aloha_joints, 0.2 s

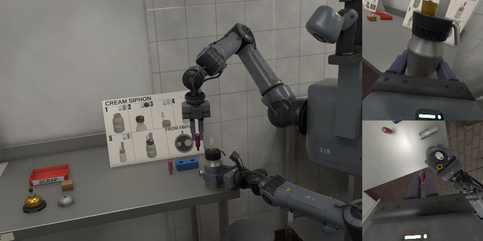R joints 12 139 2 123 -71 47 79, 322 -425 1056, 0 -1 -100, -74 67 -1, 16. L joints 66 -10 -98 92 0 -15 -113, 271 -407 900, -2 -99 -14, -100 2 0, 70. Torso joints 255. Base. Camera 1165 421 1504, -64 -70 -31, -72 69 -8
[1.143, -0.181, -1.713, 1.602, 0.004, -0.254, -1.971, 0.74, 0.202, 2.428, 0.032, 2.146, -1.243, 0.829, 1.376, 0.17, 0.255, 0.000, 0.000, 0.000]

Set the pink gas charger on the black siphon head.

[1.146, -0.182, -1.712, 1.600, 0.000, -0.256, -1.968, 0.64, 0.301, 2.425, 0.074, 2.240, -1.278, 0.890, 1.491, 0.00, 0.255, 0.000, 0.000, 0.000]
